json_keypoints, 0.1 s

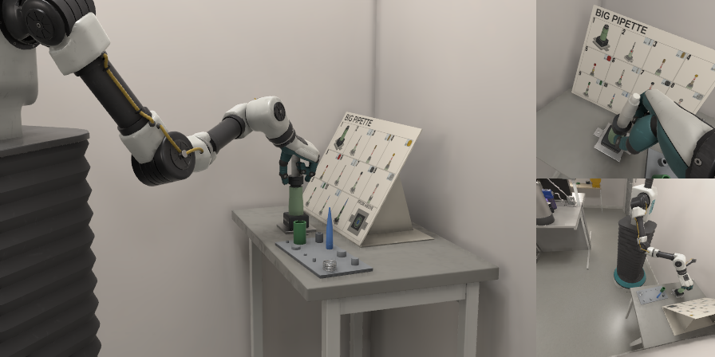R 604 -381 132, 28 25 -93, 72 -69 3, 27, tips 15 17 125, 15 76 125, 7 43 73, -10 40 64, -21 39 58. Base. Camera -945 -1038 468, 89 42 -20, 43 -90 -1
{"arm": {"points": [570.4, -410.7, 243.2, 586.5, -364.5, 131.1, 620.7, -397.3, 132.5], "thumb": [14.8, 17.2, 124.6], "index": [14.6, 75.9, 125.2], "middle": [6.7, 43.2, 73.2], "ring": [-9.7, 39.9, 64.2], "little": [-21.3, 39.2, 57.6]}, "base": [0.0, 0.0, 0.000]}

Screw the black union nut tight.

{"arm": {"points": [585.0, -421.8, 242.7, 586.3, -374.0, 130.9, 622.9, -389.1, 131.9], "thumb": [14.8, 23.0, 124.6], "index": [14.6, 70.9, 125.2], "middle": [5.7, 43.5, 74.7], "ring": [-9.8, 39.9, 65.4], "little": [-21.2, 39.2, 59.9]}}
